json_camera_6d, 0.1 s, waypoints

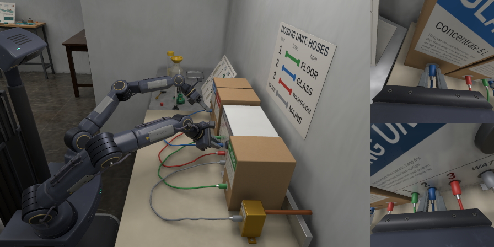R 141 91 1107, 69 41 59, 0 83 -56, 16. L 124 -79 1393, 72 69 10, 5 9 -99, 16. Base. Camera 1537, 4 -86 -50
{"right": {"position": [0.141, 0.091, 1.107], "rotation": [0.719, -0.391, -0.574, -0.002, 0.825, -0.565], "gripper": 0.016}, "left": {"position": [0.124, -0.079, 1.393], "rotation": [0.691, -0.722, -0.029, 0.053, 0.090, -0.994], "gripper": 0.016}, "base": [0.000, 0.000, 0.000]}

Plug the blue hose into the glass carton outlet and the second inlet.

{"right": {"position": [0.140, 0.091, 1.106], "rotation": [0.717, -0.395, -0.574, -0.008, 0.819, -0.573], "gripper": 0.037}, "left": {"position": [0.124, -0.079, 1.394], "rotation": [0.690, -0.723, -0.034, 0.056, 0.101, -0.993], "gripper": 0.037}, "base": [0.000, 0.000, 0.000]}
